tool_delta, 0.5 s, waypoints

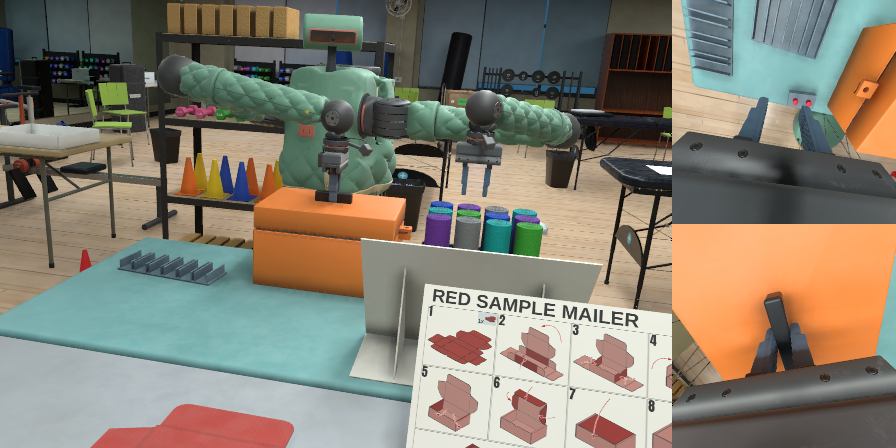R 12 357 1533, 0 100 0, -22 0 -98, 18. L 369 314 1479, 0 100 0, -98 0 22, 40. Camera 586, 1 27 96, 100 -5 0

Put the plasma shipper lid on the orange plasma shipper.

R500500508500500498518 L496503500500500503493
